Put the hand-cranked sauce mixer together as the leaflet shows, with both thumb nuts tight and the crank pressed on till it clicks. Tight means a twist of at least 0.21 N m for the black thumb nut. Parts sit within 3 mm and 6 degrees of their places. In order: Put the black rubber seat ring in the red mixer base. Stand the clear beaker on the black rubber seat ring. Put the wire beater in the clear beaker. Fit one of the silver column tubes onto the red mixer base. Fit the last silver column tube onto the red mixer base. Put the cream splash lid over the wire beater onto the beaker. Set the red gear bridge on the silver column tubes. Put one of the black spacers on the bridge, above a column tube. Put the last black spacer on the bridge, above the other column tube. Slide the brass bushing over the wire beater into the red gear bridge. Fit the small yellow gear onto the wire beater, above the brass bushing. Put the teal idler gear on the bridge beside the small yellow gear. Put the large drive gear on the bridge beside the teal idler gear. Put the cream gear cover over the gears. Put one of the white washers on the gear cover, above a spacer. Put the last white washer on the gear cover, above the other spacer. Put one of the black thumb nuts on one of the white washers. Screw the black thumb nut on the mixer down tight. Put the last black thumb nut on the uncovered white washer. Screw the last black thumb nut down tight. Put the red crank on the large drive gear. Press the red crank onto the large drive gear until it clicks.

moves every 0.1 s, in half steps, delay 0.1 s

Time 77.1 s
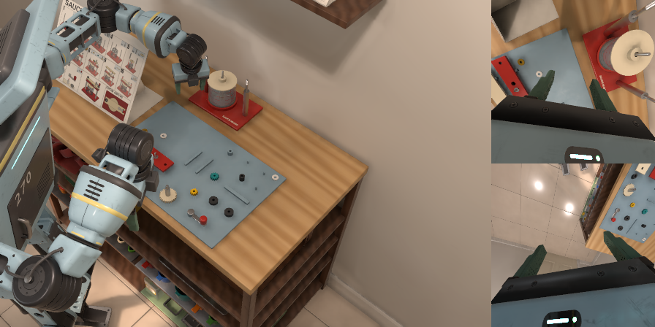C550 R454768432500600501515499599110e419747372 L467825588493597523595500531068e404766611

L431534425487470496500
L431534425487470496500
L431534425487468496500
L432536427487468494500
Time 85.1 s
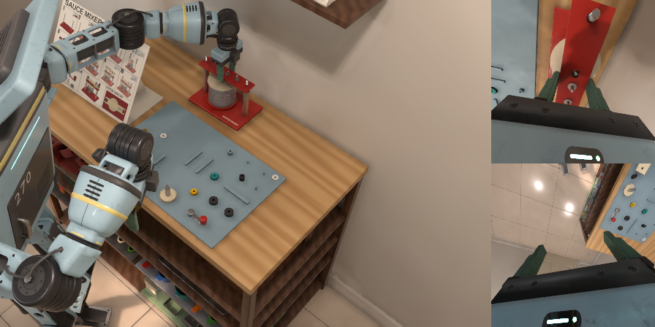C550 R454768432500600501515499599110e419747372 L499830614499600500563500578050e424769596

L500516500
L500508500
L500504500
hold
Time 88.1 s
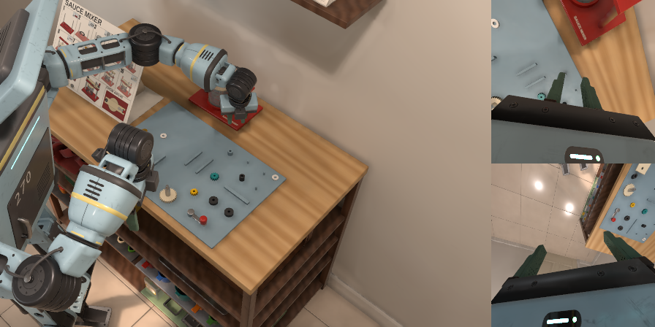C550 R454768432500600501515499599110e419747372 L508830559496596527599500513032e439767576

L516540411510534501500
L516540413510534501500e523514432
L515544417512534498500e519514433
L514544423512532496500
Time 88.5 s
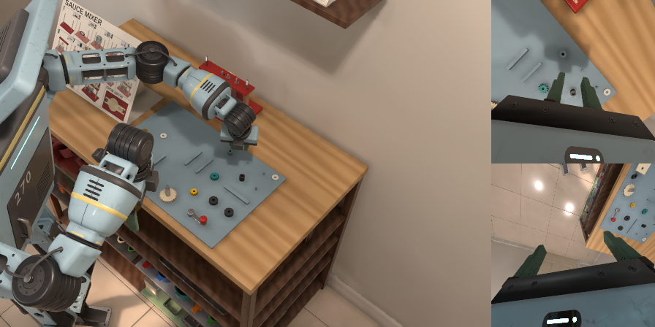C550 R454768432500600501515499599110e419747372 L512840539504593535599501487032e445771562

L510544440510528497500
L506536457508522497500
L505526475504514497500
L502518488502508500500
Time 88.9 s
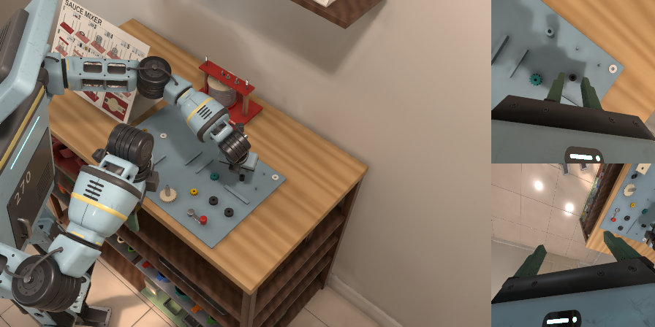C550 R454768432499600501515499599110e419747372 L514848527513591540595501468032e447776551

L501508496
L500502498
hold
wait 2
L503520510
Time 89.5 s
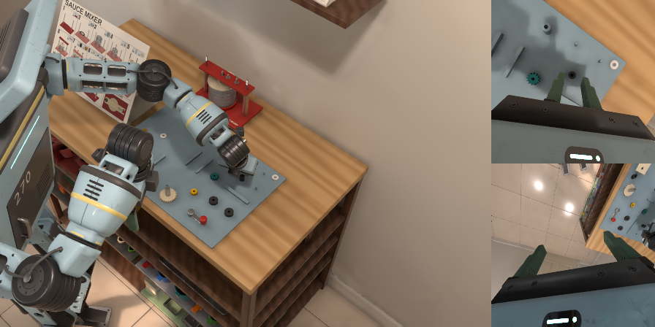C550 R454768432500600501515499599110e419747372 L514850526514591540594501466032e447777549

L506540517
L504546514
L503536504500500498500
L500526500
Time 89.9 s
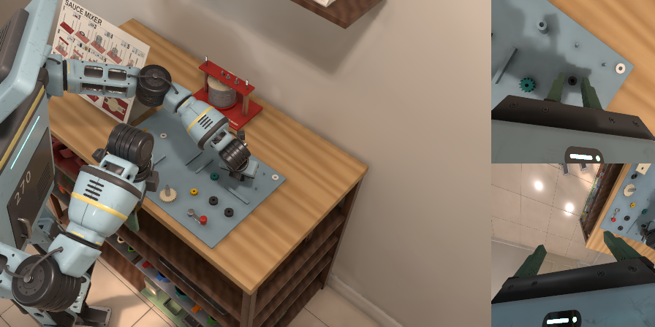C550 R454768432499600501515499599110e419747372 L515858529514591540594501466032e447781548

L498514500
hold
L500502500
L500502500500500500477
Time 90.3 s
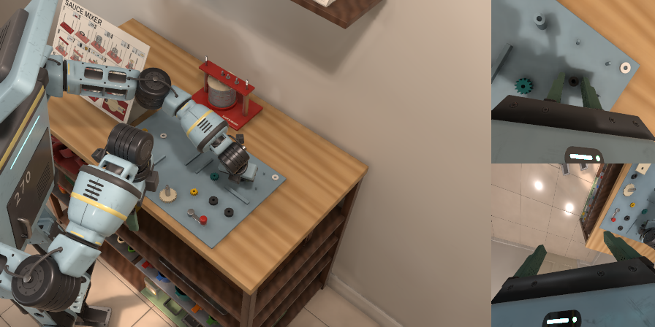C550 R454768432500600501515499599110e419746372 L514860529514590540594500466032e447783547

hold
hold
hold
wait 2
L502468500
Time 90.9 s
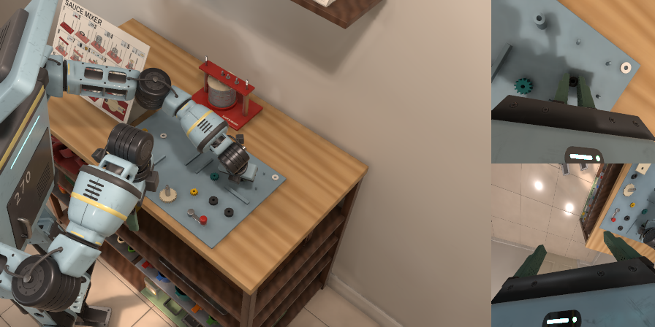C550 R454768432500600501515499599110e419747372 L514861529514590540594500466016e447784547

L501436504
L491420525500498500500e501446548
L480424549500496502500
L473432570500494502500
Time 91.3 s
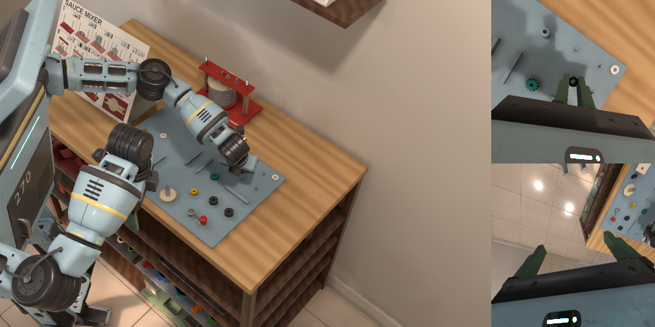C550 R454768432500600501515499599110e419746372 L514849530515590540594500466016e447777553

L471444583498494500500
L468456591500494500500
L466462593500494502500
L466466593500494502500
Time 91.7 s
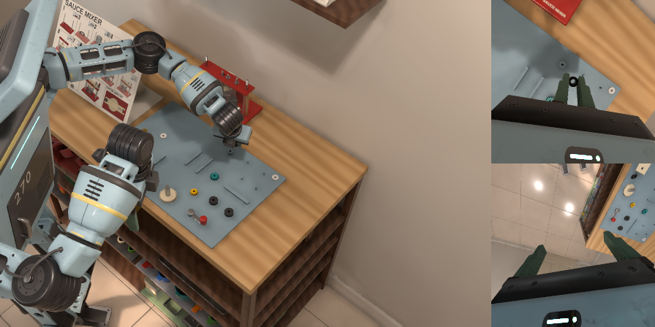C550 R454768432499600501515499599110e419747372 L507836550513590541596500471016e439768576

L466466593e455476573
L466466593500496500500e451476567
L466468593500494500500e448484564
L468466593500494500500e447488558
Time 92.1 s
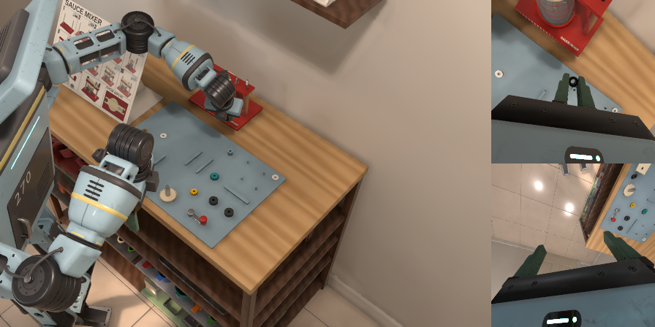C550 R454768432500600501515499599110e419746372 L500828571511591541597500474016e428763592

L466470593500494502500e447490554
L468464593
L466468591500496500500
L466466593500494500500
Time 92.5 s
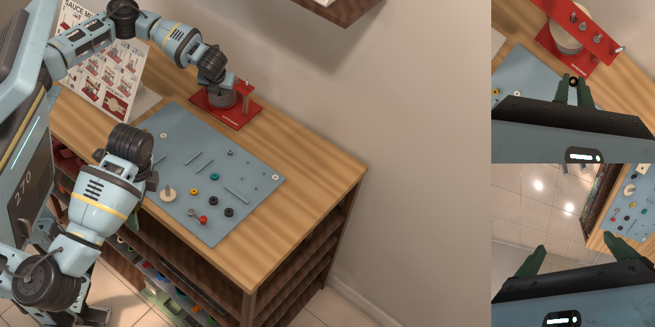C550 R454768432499600501515499599110e419747372 L493822589509591541597500477016e419762601

L466466593502494500500
L466470593502494500500
L468474591500494500500
L471486581
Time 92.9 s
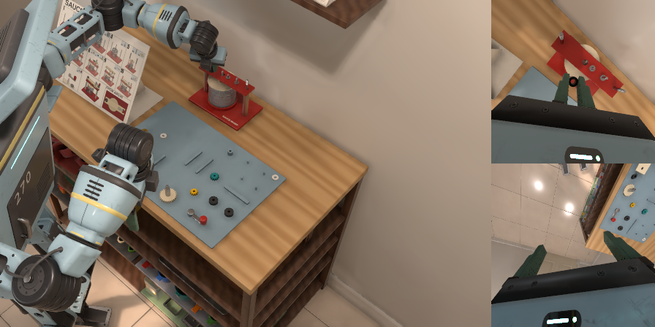C550 R454768432500600501515499599110e419747372 L486814610508590542598500481016e407761609

L476498564500496500500
L485506540502496500500
L494508519
L499506506
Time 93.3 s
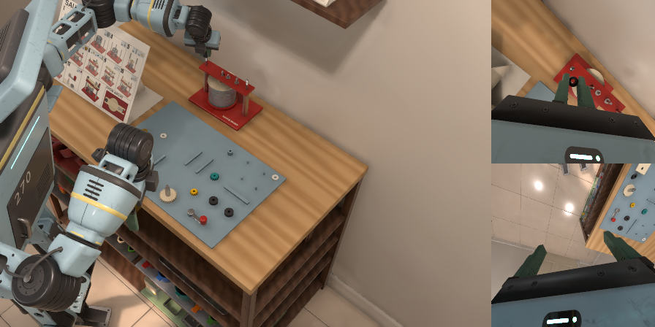C550 R454768432500600501515499599110e419747372 L481813624507591542599500484016e400762612

hold
hold
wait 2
L502506516
L504512532
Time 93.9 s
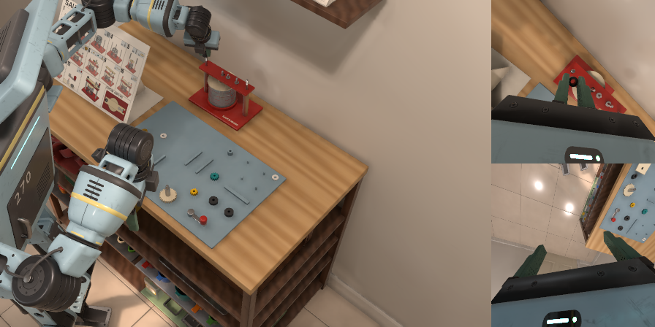C550 R454768432500600501515499599110e419747372 L480814625507590542599500484016e400763613

L503514526
L504510512500500500500
L503510504
L500512500
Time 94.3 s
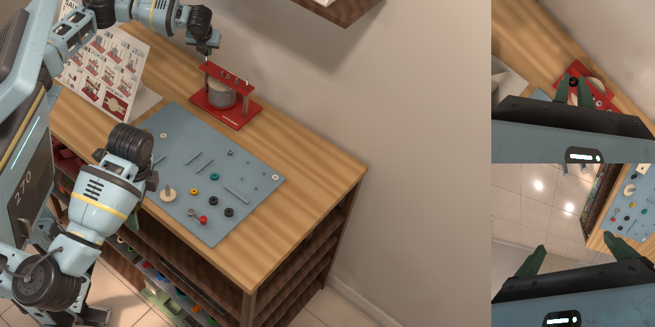C550 R454768432500600501515499599110e419747372 L481816630506590542599500484016e401763612

L498518500
L498522500
L500520500
L500518500
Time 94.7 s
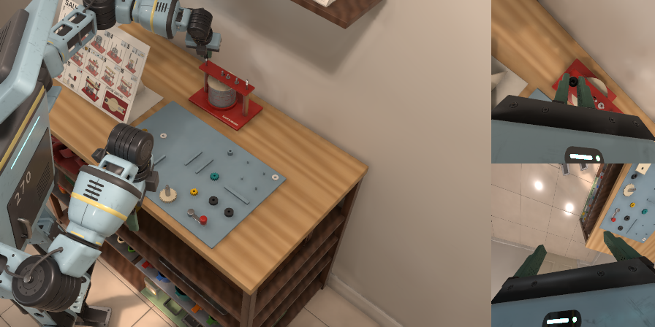C550 R454768432500600501515499599110e419747372 L481821630506590542599500484016e401764612

L500514500
L500512500
hold
hold
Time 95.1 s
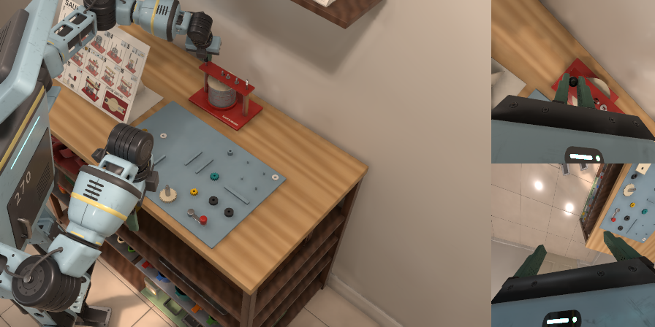C550 R454768432500600501515499599110e419747372 L481823630506590542599500484016e401765612

L500500500
hold
L500502500
L500514500e504494497
L500524500
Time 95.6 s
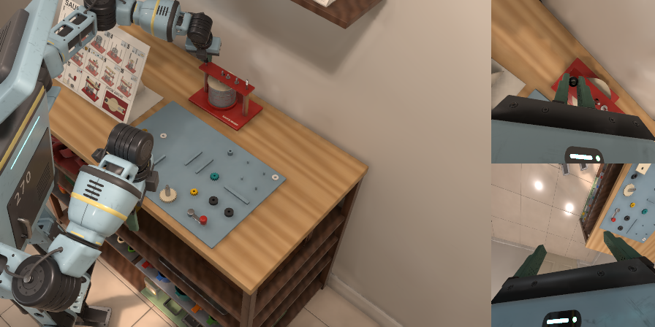C550 R454768432500600501515499599110e419747372 L481824630506590542599500484016e401765612

L502520500
L500516500
L500504500
L500500500
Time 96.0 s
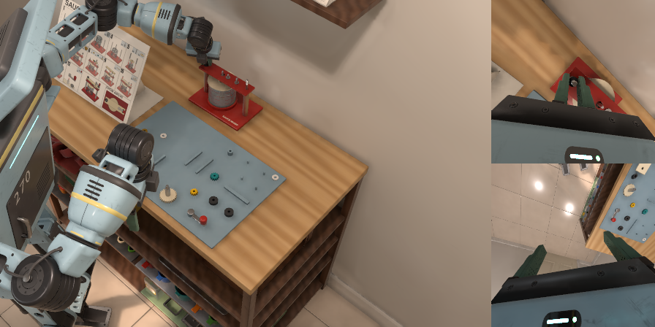C550 R454768432499600501515499599110e419746372 L481828630506590542599500484016e402765612

hold
hold
L500500500500500500516
hold
hold
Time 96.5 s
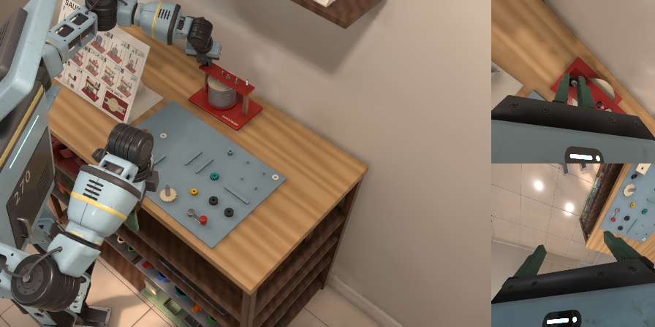C550 R454768432500600501515499599110e419746372 L481828630506590542599500484020e402765612

hold
hold
hold
L500480500
L500460500
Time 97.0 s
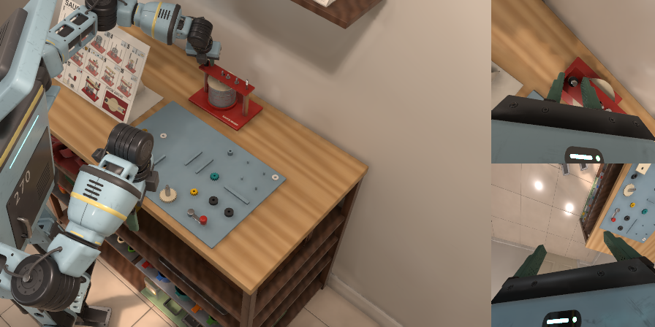C550 R454768432499600501515499599110e419746372 L481826630506590542599500484032e401764612

L500440500
L497432494500498500500
L489440463500490500500
L478458428500480502500
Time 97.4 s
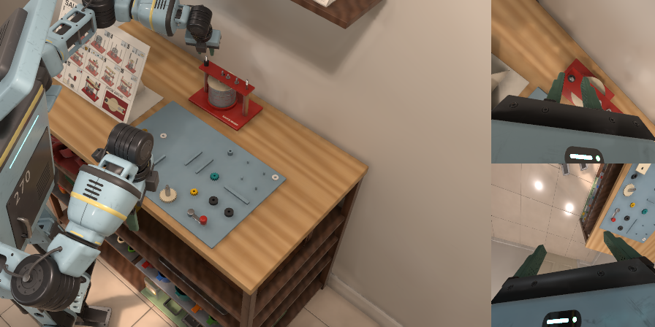C550 R454768432500600501515499599110e419746372 L481814628506590542599500486032e400763612

L473486407500476502500
L470512399500476500500
L468528397500478502500
L470534397498480502500e525498489
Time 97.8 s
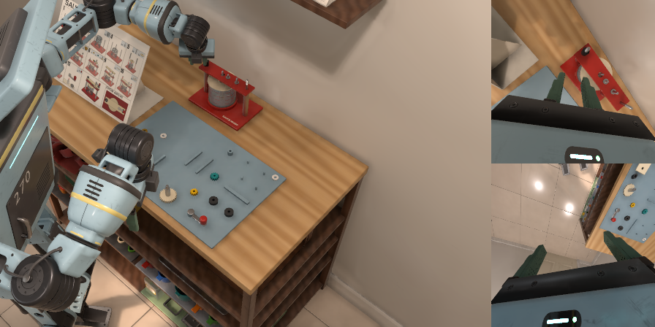C550 R454768432499600501515499599110e419746372 L475813608499590543600500503032e402762612

L470536397498480500500e532496484
L468536397500480500500
L468534397498480502500
L468538397498480502500
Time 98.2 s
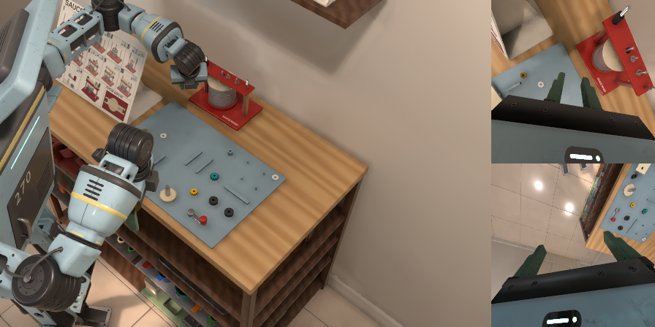C550 R454768432500600501515499599110e419746372 L468820586493590542598500518032e408762608

L470536399498480500500
L470536399498482500500e549506463
L470534399500482502500e553506457
L470534399500480502500e554512452
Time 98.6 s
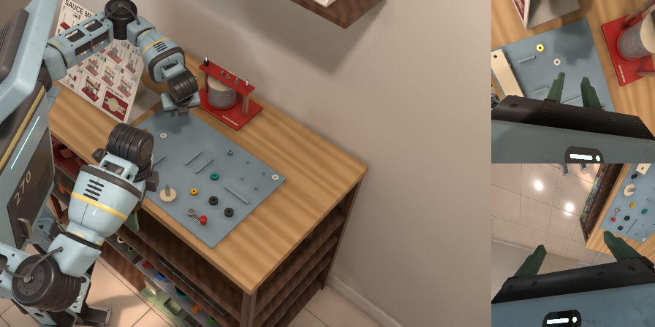C550 R454768432499600501515499599110e419747372 L461828564487590541595500531032e418764601

L470534397498480500500e552516449
L468536399498480500500
L468532399500480500500
L468536399500480500500
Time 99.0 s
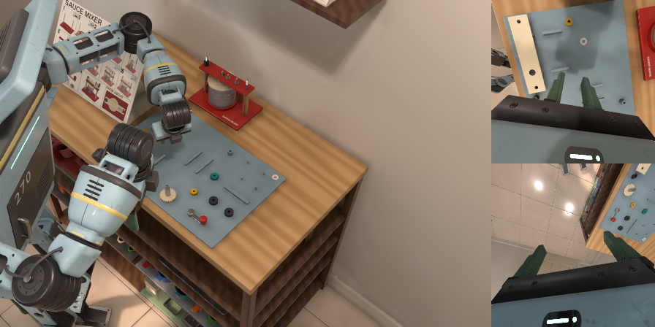C550 R454768432500600501515499599110e419746372 L454835541481590538589500546032e430767590

L470538399498478500500
L473540405498478500500e537528432
L477542422498482500500e528526442
L482538442500484500500e518526455
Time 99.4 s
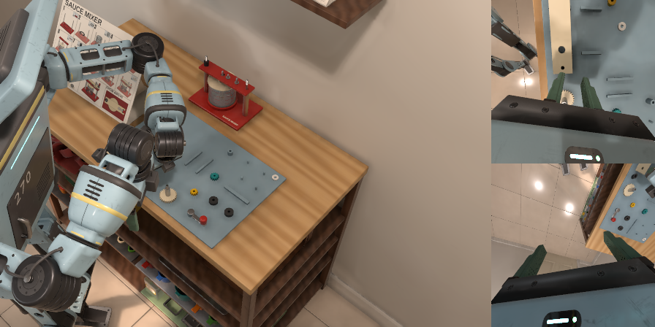C550 R454768432499600501515499599110e419747372 L448844520475590535581500559032e440774574

L489530465500490500500
L496520484498496500500
L497510496498498500500
hold
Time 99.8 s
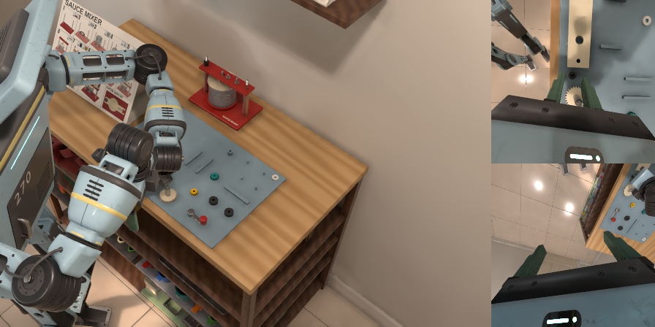C550 R454768432500600501515499599110e419747372 L445850513472590533577500564032e442779567

hold
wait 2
L495520507
L490540514
L491544511
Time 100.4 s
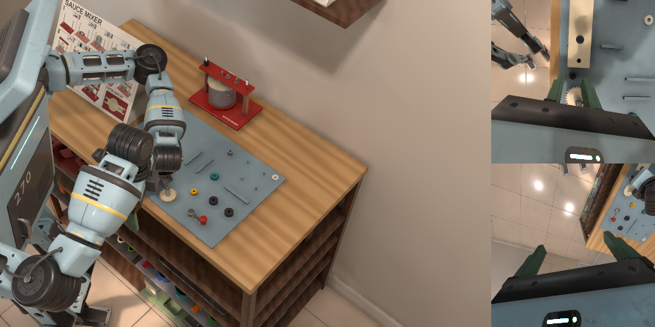C550 R454768432500600501515499599110e419747372 L445851514472591532577500564032e442779568

L499536504500500498500
L500526500
L500514500
L500506500
